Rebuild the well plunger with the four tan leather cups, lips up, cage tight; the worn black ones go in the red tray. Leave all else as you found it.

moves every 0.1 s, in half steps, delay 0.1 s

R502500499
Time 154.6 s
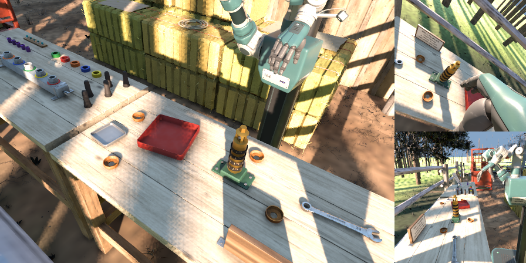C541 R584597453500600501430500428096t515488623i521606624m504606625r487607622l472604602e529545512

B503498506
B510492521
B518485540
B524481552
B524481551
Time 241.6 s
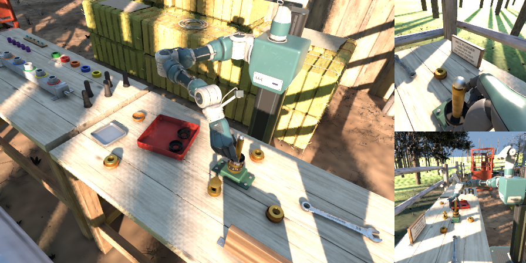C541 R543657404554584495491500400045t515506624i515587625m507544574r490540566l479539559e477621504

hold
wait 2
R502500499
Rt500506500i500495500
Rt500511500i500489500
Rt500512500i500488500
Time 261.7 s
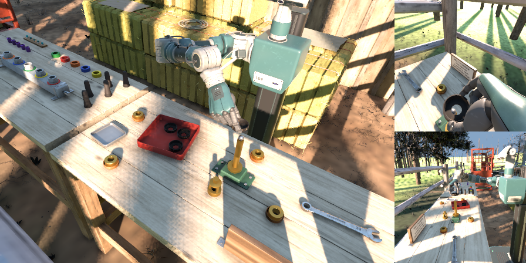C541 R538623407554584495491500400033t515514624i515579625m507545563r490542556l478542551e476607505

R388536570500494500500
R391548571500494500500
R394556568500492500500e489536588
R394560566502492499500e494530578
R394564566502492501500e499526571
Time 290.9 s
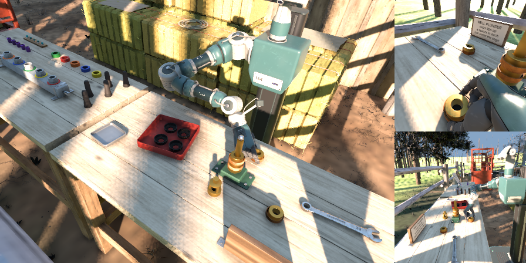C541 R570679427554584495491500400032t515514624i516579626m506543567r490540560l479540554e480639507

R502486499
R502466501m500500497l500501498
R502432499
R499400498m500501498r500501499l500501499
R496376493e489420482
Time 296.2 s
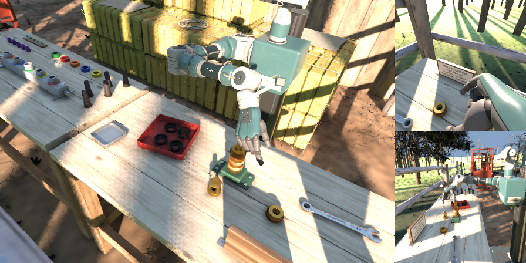C541 R559635382548584475453501412045t515505625i515588625m506543574r490540566l479539560e492608479

R549616437498534501500
R542614443500530500500
R540608450500524500500
R527586464501516502500e559544465
R519560478499510502500e540526479
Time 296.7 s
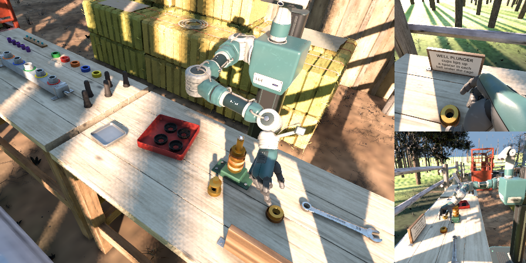C541 R570662366540584463432501427045t515505625i515588625m506543574r490540566l479539560e510621464

R508530490e520514490
hold
hold
R501498502500500500500
hold
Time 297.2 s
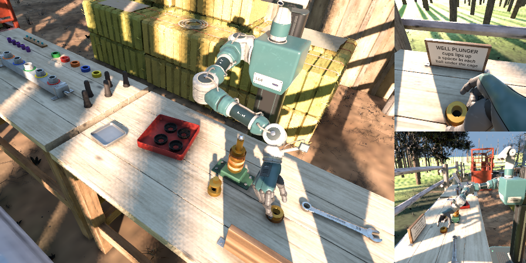C541 R572670363538584461429500430045t515505625i515588625m506543574r490540566l479539560e515625462

R501510502
R501530502
R501544502e508538506
R501542502e508542508
R502528501
hold
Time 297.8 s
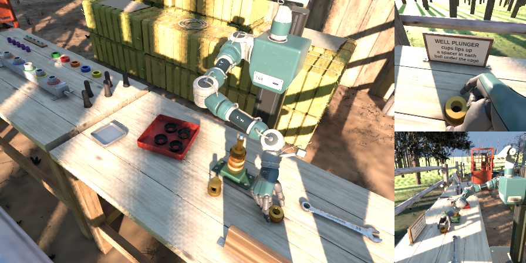C541 R572677363538584461429500430045t515505625i515588625m506543574r490540566l479539560e516631463

R502502501
hold
Rt500505500i500495500
Rt500510500i500489500
Rt500511500i500488500
Rt500510500i500490500
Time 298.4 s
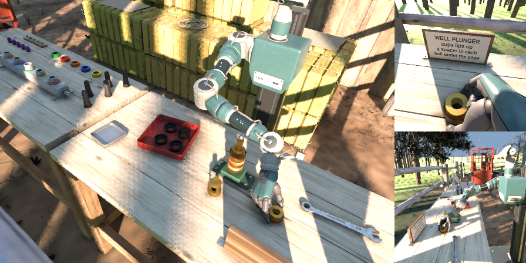C541 R572679363538584461429500430038t515510625i515583625m506543574r490540566l479539560e517632463

Rt500502500i501496500
Rt501511498i502487498m500500498r500500498l500500498
Rt502521496i503478496m500500497r500500497l501500497
Rt501524496i502477495m500500497r500500497
Rt501527495i502475494m500500497r500500497l501501497
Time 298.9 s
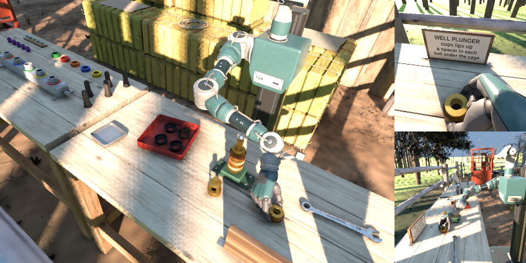C541 R572679363538584461429500430033t515513624i515578625m506543572r490540564l479539557e517632463

Rt502526495m500500497r500500497
Rm500500497r500500497l500500498
Rm500500497r500500497l500500498
hold
Rm500500497r500501497l500501498
hold
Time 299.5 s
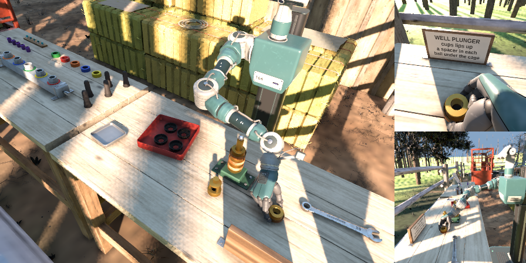C541 R572679363538584461429500430032t515513624i514578625m506543566r490540558l479540553e517632463

R501498502
R499498502m500501498r500501499l500501499
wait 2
Rm500501499r499502499
hold
R502494501
R502476501
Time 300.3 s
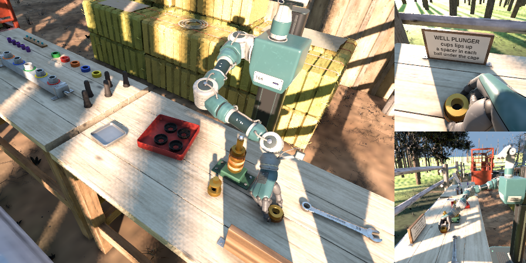C541 R572679363538584461429500430033t515513624i514578625m506545563r490543556l478542551e516632463

R501452502500496500500
R495418505500490500500
R491394513500482500500e462444512
R482380524500474500500e449432520
R475378536500468500500e439432533
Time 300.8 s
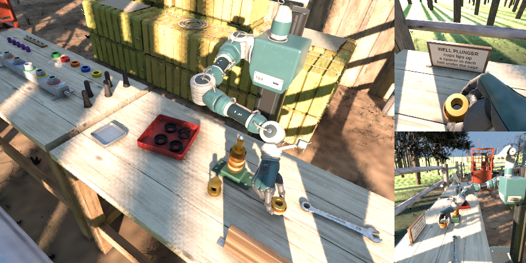C541 R571666364540584464433500425033t515513624i514578625m506545562r490543556l478542551e512626464

R464384549500464500500
R459390561499460498500
R451404571499460498500t501526495i504475495
R445414579500460500500
R441430589500462500500
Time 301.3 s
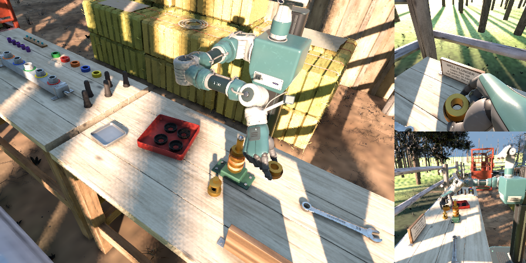C541 R562638377550584477459500409033t515513624i514578625m506545562r490543556l478542551e496612475

R438442593500464500500
R438462593502468499500
R443480586502474499500e451504580
R460502565502482499500
R474516540500488500500
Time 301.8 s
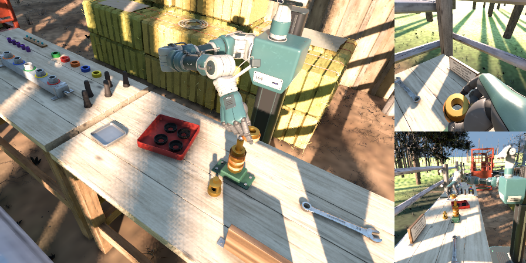C541 R546626399554584492486500401033t513514624i515578625m506545562r490543556l478542551e481611495

R490518517t504526495
hold
hold
hold
R502498501
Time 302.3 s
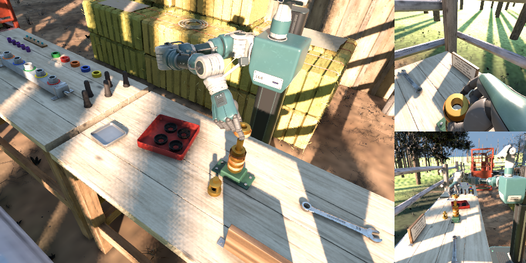C541 R543628404554584495491500400033t514514624i515578625m506545562r490543556l478542551e478613501

hold
R504500501
hold
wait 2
R502508501t504526495
R504518501
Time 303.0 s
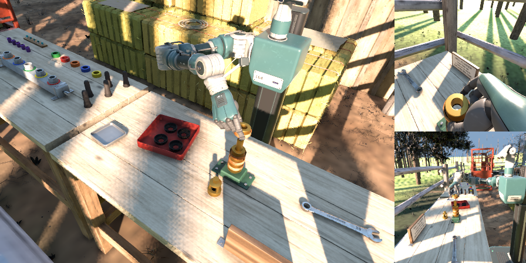C541 R543628404554584495491500400033t514514624i515578625m506545562r490543556l478542551e478613501

R504526499
R502526499
R502526499
R502530501
R504540501
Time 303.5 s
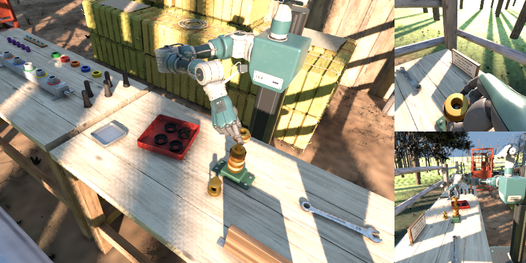C541 R543634404554584495491500400033t516514624i515578625m506545562r490543556l478542551e478616501

R502550501
R502546501
R502534501e499512504
R504516501
hold
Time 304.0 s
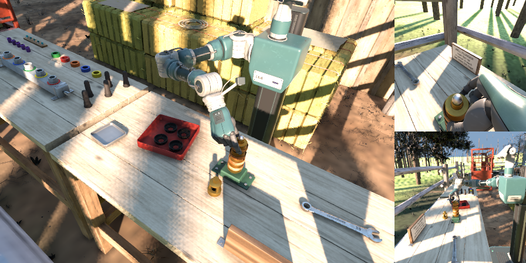C541 R543645404554584495491500400033t516514624i515578625m506545562r490543556l478542551e478622503

hold
R502498501
hold
Rt502513498i501487498
R502498501501498502500t500499500i500499500
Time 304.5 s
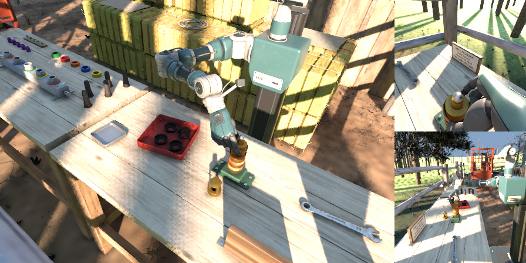C541 R543646404554584495491500400033t516514624i515578625m506545562r490543556l478542551e478622503

Ri500501500
Rt500499500i500501500
Rt500498500i500501500
R502498499500498500500t500497500i500502500
R504486499t500494500i500507500m500499504r500498504l501498502
R504468499501496502500m500498507r500499503l500499502
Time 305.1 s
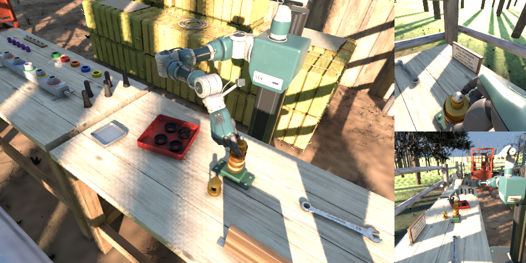C541 R543646404554584496492500400038t515510624i515582625m506545562r490543556l478542551e478621503

R501442496500488508500t500497500i500503500m500498507r500498507l500498505
R494422487500474516500m500500506
R485428475500464523500m500500505r500500504
R473456462499462525500t500501500r500500502l501500502
R463498454497458526500m500500502r500500502
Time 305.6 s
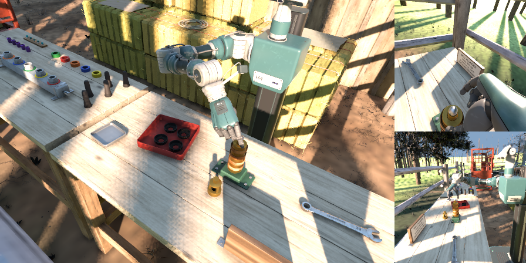C541 R541632402546589503508500400045t515505624i515587626m506543572r490541563l478539557e480614496

R458532451494452531500l501500502
R461560455489446534500r500500501
R466574459485444535500r500500501l500500501
R472584466482444532500e528528465
R478590473481448528500e522532475
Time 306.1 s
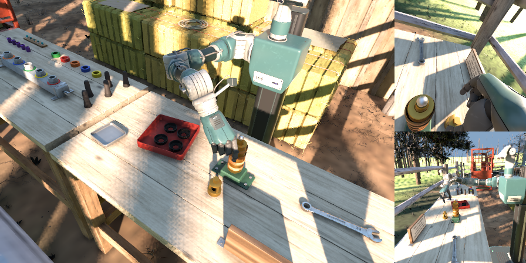C541 R530641390518598510547500412044t515506624i515587626m506543574r490541566l479539559e489615483

R484584479484458523500
R491568490488472516500
R497542497492484508500
hold
R502502501
